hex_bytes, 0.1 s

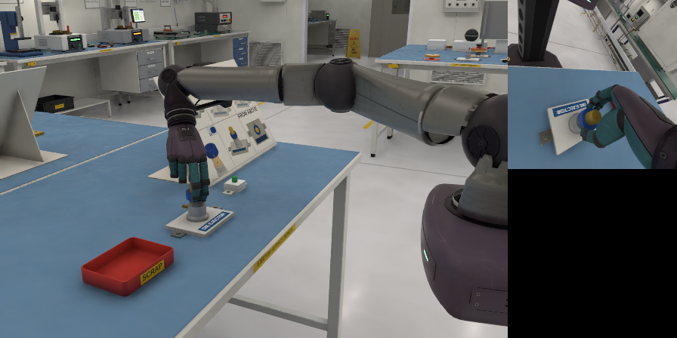R -121 374 954, -1 100 -1, 29 0 -96, 37, tips 16 19 124, 25 71 126, 6 71 126, -10 43 55, -22 42 51. Base. Camera 444, 0 32 95, 100 1 0

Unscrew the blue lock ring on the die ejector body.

80080080080180289DC1A8067A680D80C84180D80083480D800800800800800800800800800
